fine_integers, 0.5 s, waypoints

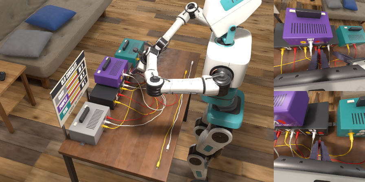R 574 -143 63, 51 21 -83, -2 -97 -26, 11. L 572 -11 158, 51 -22 -83, 0 -97 26, 11. Base. Camera 116 1309 1343, 23 -68 -70, -95 -31 -1
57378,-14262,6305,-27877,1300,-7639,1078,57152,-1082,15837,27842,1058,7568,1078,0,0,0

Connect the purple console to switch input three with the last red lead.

58072,-14457,5905,-27818,1166,-7632,3,57784,-1088,15237,27829,1060,7635,0,-35,-10,3
